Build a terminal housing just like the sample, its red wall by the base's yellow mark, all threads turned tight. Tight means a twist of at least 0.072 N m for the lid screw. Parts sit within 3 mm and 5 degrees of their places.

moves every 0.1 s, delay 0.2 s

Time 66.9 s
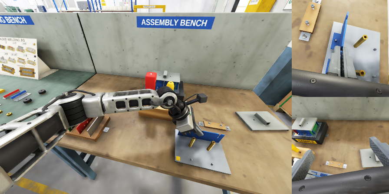C538 R603521311489554583599500513110e628553233 L554593310568572486479501402003e446555306

L499501500499501501531
hold
L501500500500500500500
hold
L500495500
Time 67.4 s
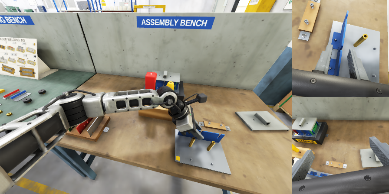C538 R603521311489554583599500513110e628553233 L554593310568572484478500402034e446555306

L500487500
L493479500
L482474500
L469476501
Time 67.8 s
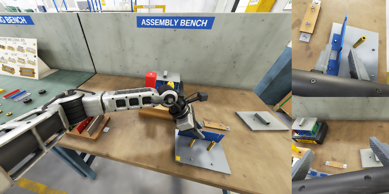C538 R603521311489554583599500513110e628553233 L554590310568572485478500402034e445552306

L457484502
L450490504
L448494505
L448497507
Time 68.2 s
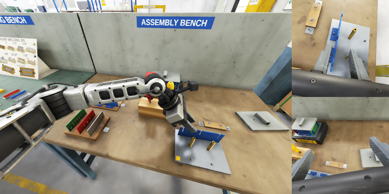C538 R603521311489554583599500513110e628553233 L538581311568572485478500402034e428549305

L448499509
L448498512
L449499514
L450500516e467495479
